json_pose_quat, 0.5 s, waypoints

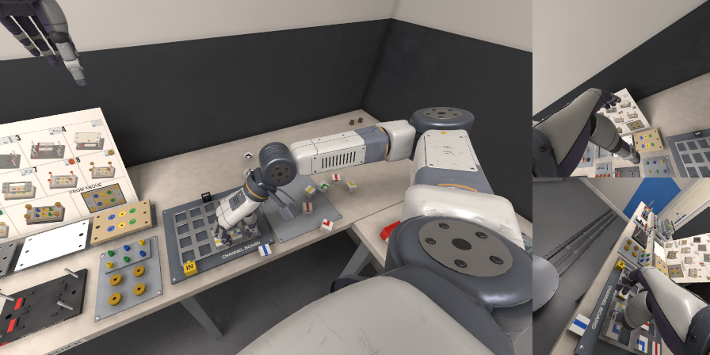R 379 -163 935, 1 0 -100, 27 96 0, 38, tips 15 20 124, 24 73 125, 7 73 125, -10 42 63, -21 39 57. L 625 -30 1294, 0 0 -100, -100 0 0, 96, tips 15 12 123, 21 -106 124, 4 -106 125, -13 -107 122, -28 -104 102. Base. Camera 115 -49 1428, 56 -42 -71, -61 -79 0
{"right": {"position": [0.379, -0.163, 0.935], "rotation": [0.004, 0.138, 0.990, -0.001], "gripper": 0.038, "thumb": [0.015, 0.020, 0.124], "index": [0.024, 0.073, 0.125], "middle": [0.007, 0.073, 0.125], "ring": [-0.010, 0.042, 0.063], "little": [-0.021, 0.039, 0.057]}, "left": {"position": [0.625, -0.030, 1.294], "rotation": [0.001, 0.707, -0.707, 0.000], "gripper": 0.096, "thumb": [0.015, 0.012, 0.123], "index": [0.021, -0.106, 0.124], "middle": [0.004, -0.106, 0.125], "ring": [-0.013, -0.107, 0.122], "little": [-0.028, -0.104, 0.102]}, "base": [0.000, 0.000, 0.000]}

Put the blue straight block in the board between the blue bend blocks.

{"right": {"position": [0.329, -0.208, 0.913], "rotation": [0.000, 0.158, 0.987, -0.002], "ring": [-0.010, 0.041, 0.065], "little": [-0.021, 0.039, 0.060]}, "left": {"position": [0.624, -0.030, 1.295], "rotation": [0.000, 0.707, -0.707, 0.000]}}
